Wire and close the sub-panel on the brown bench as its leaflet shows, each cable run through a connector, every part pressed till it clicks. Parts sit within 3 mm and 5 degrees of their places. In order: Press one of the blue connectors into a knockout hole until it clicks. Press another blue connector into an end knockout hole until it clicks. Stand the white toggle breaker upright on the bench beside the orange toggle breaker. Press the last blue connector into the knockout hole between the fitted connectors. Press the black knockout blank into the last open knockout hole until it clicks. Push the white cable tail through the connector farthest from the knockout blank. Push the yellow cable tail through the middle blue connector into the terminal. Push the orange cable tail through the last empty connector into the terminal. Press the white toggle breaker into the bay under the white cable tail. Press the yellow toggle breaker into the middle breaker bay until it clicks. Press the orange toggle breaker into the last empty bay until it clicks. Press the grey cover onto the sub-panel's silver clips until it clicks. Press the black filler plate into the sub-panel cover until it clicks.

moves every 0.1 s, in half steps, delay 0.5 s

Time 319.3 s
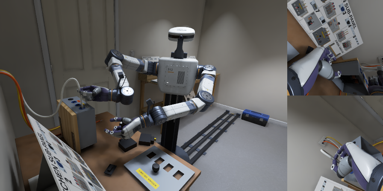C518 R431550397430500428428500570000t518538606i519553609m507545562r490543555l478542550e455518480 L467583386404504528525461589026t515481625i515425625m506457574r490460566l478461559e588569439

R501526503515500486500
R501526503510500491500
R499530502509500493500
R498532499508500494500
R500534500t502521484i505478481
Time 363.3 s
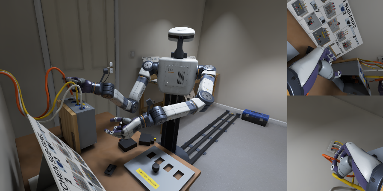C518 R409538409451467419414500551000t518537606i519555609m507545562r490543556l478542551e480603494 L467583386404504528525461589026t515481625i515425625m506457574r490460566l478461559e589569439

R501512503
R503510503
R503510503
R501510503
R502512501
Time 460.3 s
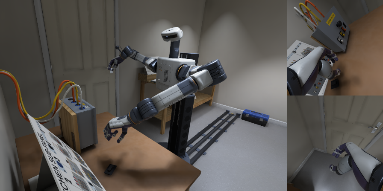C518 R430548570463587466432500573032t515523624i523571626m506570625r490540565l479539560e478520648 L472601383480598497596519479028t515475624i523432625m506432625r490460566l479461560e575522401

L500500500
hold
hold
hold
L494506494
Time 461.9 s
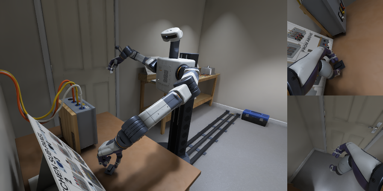C518 R430549570463587466432500574032t515523624i523571626m506570625r490540565l479539560e478520648 L471615363500600500596500471028t515475624i523432625m506432625r490460566l479461560e550543405

Lt500495500i500504500m500505500
hold
Li500505500m500505500
Lt500496500i500505500m500505500
Li500505500m500505500
Lt500497500i500505500m500505500
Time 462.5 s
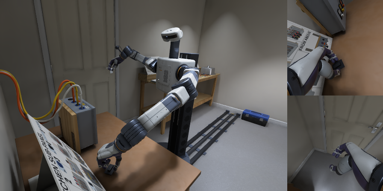C518 R430548570463587466432500573032t515523624i523571626m506570625r490540565l479539560e478520648 L471617363500600500596500471028t515475624i523432625m506432625r490460566l479461560e550544405

Lt500497500i500505500m500505500
Lt500496500i500505500m500505500
Lt500501500i500505500m500501500
Lt500495499i500502499m500502499l500500499
Lt501489496i499503498m500504497r500500497l501500497
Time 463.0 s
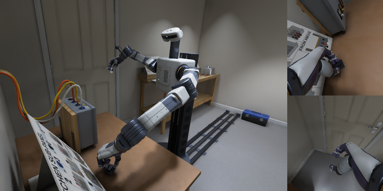C518 R430548570463587466432500573032t515523624i523571626m506570625r490540565l479539560e478520648 L471617363500600500596500471013t515468624i523440625m506441625r490460566l479461560e550544405

Lt502484495i499504498m499506497
Li499506498r500500497l501499497
Li499507498m499508497r500500497l501500497
Lr500500497l500500498
Li498507497r500500497l500500498
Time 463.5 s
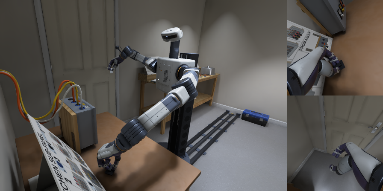C518 R430548570463587466432500573032t515523624i523571626m506570625r490540565l479539560e478520648 L471617363499600500596500471010t515468625i524444626m506444626r490460566l478461560e550544405

hold
L501498503r500499497l500499498
L511480510
L519462524497502501500
L517454547490508509500t501486496m500507497r500499498l500499498
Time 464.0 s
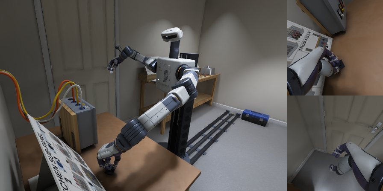C518 R430548570463587466432500573032t515523624i523571626m506570625r490540565l479539560e478520648 L471617363500600500596500471007t515466624i524443626m506444626r490460561l479461555e550544405

L507456570483516517500e588454478
L493464587476524525500e588474485
L481472595470528530500r499498499
L477478602467530533500
L473480605466530535500
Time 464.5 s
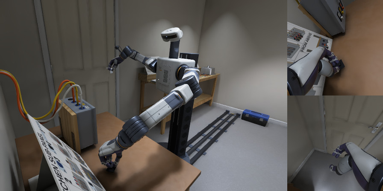C518 R430549570463587466432500573032t515523624i523571626m506570625r490540565l479539560e478520648 L474612366499600499595501470007t515466624i523443625m506444625r490459558l479460552e560536402

L468484603466530535500
L462486601465526534500
L453490602462522535500
L447490607461518537500e418424522
L441492600462514535500e403442527
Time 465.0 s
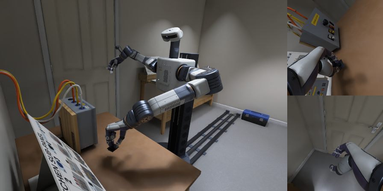C518 R430549570463587466432500573032t515523624i523571626m506570625r490540565l479539560e478520648 L469604388472593478585513449007t515466624i523443625m506444626r490457556l478459551e577531400

L438498591461508533500e399480528
L432504584461502531500e399514528
L426506582462498529500e398534532
L419510579462494525500e396556537
L412510575462490523500e401572541
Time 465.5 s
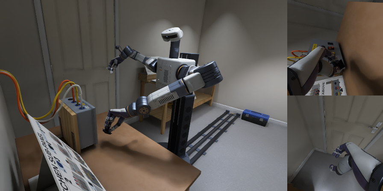C518 R430548570463587466432500574032t515523624i523571626m506570625r490540565l479539560e478520648 L457600413440569459568516428007t515466624i523443625m506444626r490457556l478459551e564519403

L411510564466490518500e415578542
L415510548469490515500e427576544
Re500500500 L436506526480494510500e453558532
L460500505490498505500e479536516
L481496493e503516499
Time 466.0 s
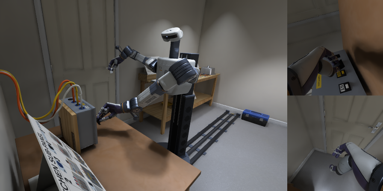C518 R430548570463587466432500574032t515523624i523571626m506570625r490540565l479539560e477520648 L438600434428536441565507424007t515466624i523443625m506444626r490457556l478459551e538529412

Le500506500
hold
hold
hold
L496500492
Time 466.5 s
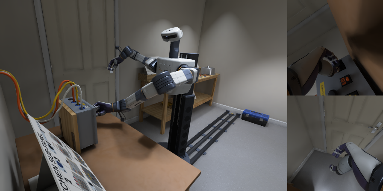C518 R430549570463587466432500574032t515523624i523571626m506570625r490540565l479539560e478520648 L422601442429518432569499428007t515466624i523443625m506444626r490457556l478459551e527541419

L491500488e506514496
L488500487t500486495i499506498m500507496e506522496
L488502487499500502500e505518498
L489500488e503512499
L491500490497500501500
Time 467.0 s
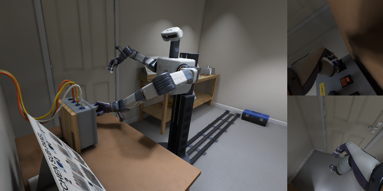C518 R430549570463587466432500573032t515523624i523571626m506570625r490540565l479539560e478520648 L422600441429518432569499428007t515466624i523443625m506444626r490457556l478459551e528541419

L492500493
L493498495499500502500
L497498497
hold
hold
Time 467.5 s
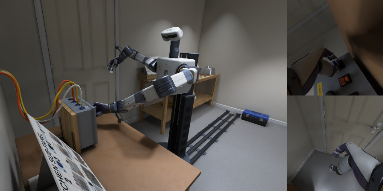C518 R430548570463587466432500573032t515523624i523571626m506570625r490540565l479539560e478519648 L419601439429517432569499428007t515466624i523443625m507444625r490457556l478459551e529544418

L495498496
L491498490
L485496488497500501500
L483496483
L481496481
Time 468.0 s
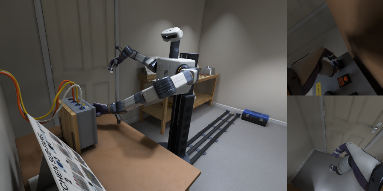C518 R430548570463587466432500573032t515523624i523571626m506570625r490540565l479539560e478520648 L418601438429516432569499428007t515466624i523444625m507444625r490457556l478459551e528545418

L480496478499498504500t501485496i499506498
hold
hold
L491494488t501489497i499504499m499504499
L501496498t500496499i500501500m500501500
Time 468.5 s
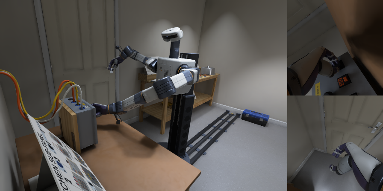C518 R431548570463586466432500573032t515523624i523571626m506570625r490540565l479539560e478520648 L417601437428515432569498427007t515467624i523444625m507445624r490457556l478459551e528546419

L505494504t500501500i500499500m500499500
L511494510t500503500i500497500m500497500
L525492524t500505500i500495500m500496500e506488494
L542492536501500498500t499515500i500483500m500482500r500502504l500500503e510482491
L558482533506500494500t499511500m500484501r500501504l500501503e521472482
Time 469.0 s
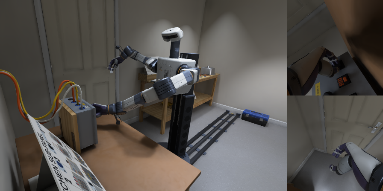C518 R430548570463586466432500573032t515523624i523571626m506570625r490540565l479539560e478520648 L417601437429514431569499428008t516467624i523444625m507445624r490457556l478459551e528547418

L574468520515498488500r500502507l501502506e541456468
L587452493524496481500t500501500l500501503
L592444473530494475500r500500504l500500503
L592438461535492472500r500500502l500500502
L595438459536492470500r500500502
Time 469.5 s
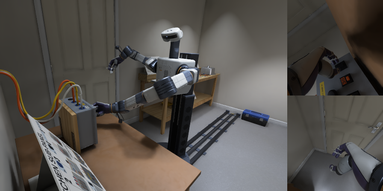C518 R430548570463587466432500573032t515523624i523571626m506570625r490540565l479539560e478520648 L424600442429515431569499428030t515478624i523432626m507432625r490458558l478459552e531544416

L595438459536492470500l501500501e621430471
L595438459536492470500r500500501l501500501e627448477
L591442460536494470500e624464487
L586442461535494472500e613462498
L581444463535494474500e604466505
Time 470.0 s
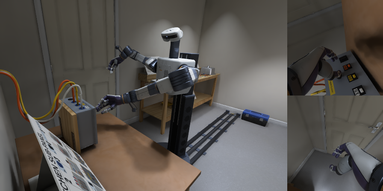C518 R430548570463587466432500573032t515523624i523571626m506570625r490540565l479539560e478520648 L446588438437543435572502431040t515481624i523426625m507426625r490459564l478460558e553526405

L578446464532492475500e594490506
L578448464532492475500e587528501
L584444460533494472500e579550498
L590442456536494470500
L592442456536494470500
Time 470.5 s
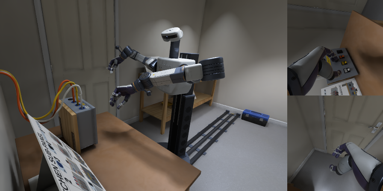C518 R430548570463587466432500573032t515523624i523571626m506570625r490540565l479539560e478520648 L470574429455574450577504436040t515481624i523426625m507426625r490459566l479460559e583516402

L592440456536494470500
L592440456539494469500
L582448459535494472500
L565460468524494479500
L542474479516496484500
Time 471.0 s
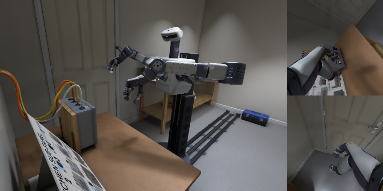C518 R430548570463587466432500573032t515523624i523571626m506570625r490540565l479539560e478520648 L492561420476593472581503442040t515481624i523426625m507426625r490459566l479460559e603524403

L519486490
hold
hold
hold
hold
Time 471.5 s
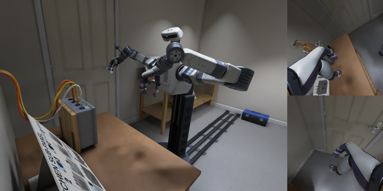C518 R430548570463587466432500573032t515523624i523571626m506570625r490540565l479539560e478520648 L513549412497600498584501446040t515481624i523426625m507426625r490459566l479460559e609528404

hold
hold
hold
L500502500
hold
hold
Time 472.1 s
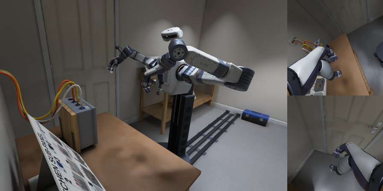C518 R430548570463587466432500573032t515523624i523571626m506570625r490540565l479539560e478520648 L514548411500600500584500446040t515481624i523426625m507426625r490459566l479460559e609528404

hold
hold
hold
hold
hold
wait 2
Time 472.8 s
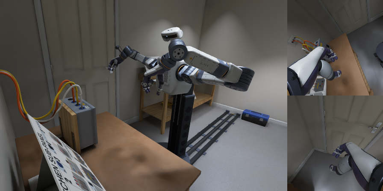C518 R430548570463587466432500573032t515523624i523571626m506570625r490540565l479539560e478520648 L514549411500600500584500446040t515481624i523426625m507426625r490459566l479460559e609528404

hold
hold
hold
hold
hold
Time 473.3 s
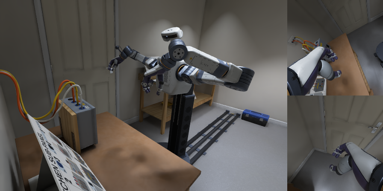C518 R430548570463587466432500573032t515523624i523571626m506570625r490540565l479539560e478520648 L514549411500600500584500446040t515481624i523426625m507426625r490459566l479460559e609528404

done
